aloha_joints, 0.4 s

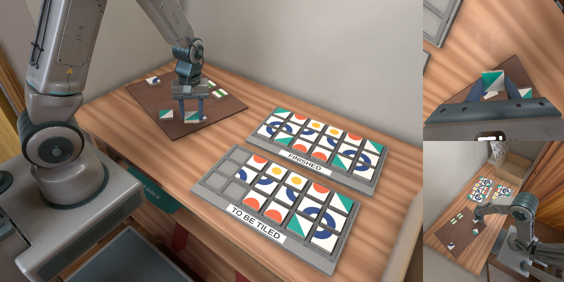R joints 18 23 16 125 -11 33 -39, 459 -33 895, 0 0 -100, -69 72 1, 47. Torso joints 507. Base. Camera -75 -561 1456, 57 47 -67, 64 -77 0
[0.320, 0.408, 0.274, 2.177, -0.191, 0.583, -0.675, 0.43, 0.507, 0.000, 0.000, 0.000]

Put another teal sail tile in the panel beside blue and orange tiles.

[0.527, 0.360, 0.203, 2.249, -0.130, 0.551, -0.766, 0.34, 0.507, 0.000, 0.000, 0.000]
